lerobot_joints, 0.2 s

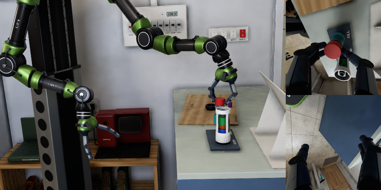R joints -25 -31 103 -17 -74 -21, 296 -146 878, 47 28 -83, 42 76 50, 126, tips 0 -75 146, 12 74 147, -12 74 147. L joints -4 35 58 -6 -67 -166, 691 178 1045, -22 -4 -97, 96 15 -22, 36, tips 0 28 145, 12 -25 146, -12 -25 147. Torso joints 840. Base. Camera 1343 -1286 1500, -57 78 -26, 82 57 -5
{"right_j1.pos": -25.4, "right_j2.pos": -31.0, "right_j3.pos": 103.0, "right_j4.pos": -17.1, "right_j5.pos": -74.5, "right_j6.pos": -21.2, "right_grip.pos": 100, "right_thumb_x.pos": 0.0, "right_thumb_y.pos": -74.9, "right_thumb_z.pos": 145.6, "right_index_x.pos": 11.5, "right_index_y.pos": 73.7, "right_index_z.pos": 146.7, "right_middle_x.pos": -11.5, "right_middle_y.pos": 73.7, "right_middle_z.pos": 146.7, "left_j1.pos": -4.4, "left_j2.pos": 35.4, "left_j3.pos": 57.7, "left_j4.pos": -6.4, "left_j5.pos": -66.6, "left_j6.pos": -165.6, "left_grip.pos": 29, "left_thumb_x.pos": 0.0, "left_thumb_y.pos": 28.1, "left_thumb_z.pos": 144.7, "left_index_x.pos": 11.5, "left_index_y.pos": -25.3, "left_index_z.pos": 146.5, "left_middle_x.pos": -11.5, "left_middle_y.pos": -24.8, "left_middle_z.pos": 146.6, "t1.pos": 840.1, "forward.pos": 0.0, "left.pos": 0.0, "turn_left.pos": 0.0}

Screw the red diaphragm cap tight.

{"right_j1.pos": -25.5, "right_j2.pos": -31.0, "right_j3.pos": 103.0, "right_j4.pos": -17.1, "right_j5.pos": -74.5, "right_j6.pos": -21.2, "right_grip.pos": 100, "right_thumb_x.pos": 0.0, "right_thumb_y.pos": -74.8, "right_thumb_z.pos": 145.6, "right_index_x.pos": 11.5, "right_index_y.pos": 73.6, "right_index_z.pos": 146.8, "right_middle_x.pos": -11.5, "right_middle_y.pos": 73.6, "right_middle_z.pos": 146.7, "left_j1.pos": -4.4, "left_j2.pos": 35.5, "left_j3.pos": 57.5, "left_j4.pos": -7.3, "left_j5.pos": -66.8, "left_j6.pos": -163.6, "left_grip.pos": 18, "left_thumb_x.pos": 0.0, "left_thumb_y.pos": 27.1, "left_thumb_z.pos": 144.2, "left_index_x.pos": 11.5, "left_index_y.pos": -24.8, "left_index_z.pos": 146.0, "left_middle_x.pos": -11.5, "left_middle_y.pos": -24.4, "left_middle_z.pos": 146.1, "t1.pos": 840.1, "forward.pos": 0.0, "left.pos": 0.0, "turn_left.pos": 0.0}
